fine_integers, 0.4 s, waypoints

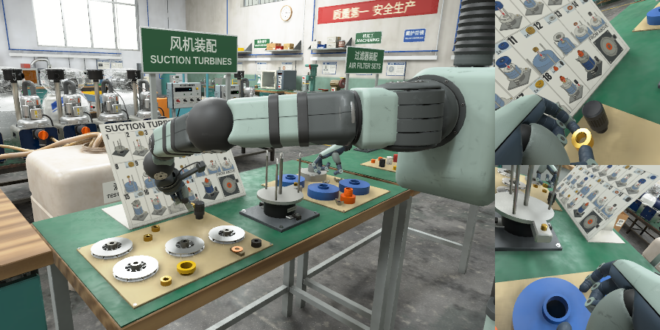R 509 -245 68, -27 32 -91, 76 66 0, 27, tips 13 12 91, 13 67 91, 5 37 62, -8 34 56. L 607 246 48, -18 -38 -91, -91 42 0, 8, tips 15 -24 90, 15 -53 92, 5 -37 55, -8 -34 49. Base. Camera -165 769 416, 70 -67 -26, -69 -73 1
50869,-24538,6764,-11340,-24884,-2562,2703,1314,1223,9065,1312,6673,9146,524,3700,6238,-831,3356,5564,60746,24616,4761,14858,-23212,3319,797,1451,-2421,9028,1471,-5282,9175,524,-3673,5475,-826,-3390,4944,0,0,0

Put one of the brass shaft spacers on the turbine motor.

50872,-24550,6772,-11342,-24884,-2566,2680,1311,1201,9087,1294,6641,9151,525,3702,6249,-831,3436,5511,57231,17031,11163,13421,-23984,2971,0,1536,-3493,8489,1695,-4106,8590,524,-3775,5310,-826,-3488,4792,-4,-12,2
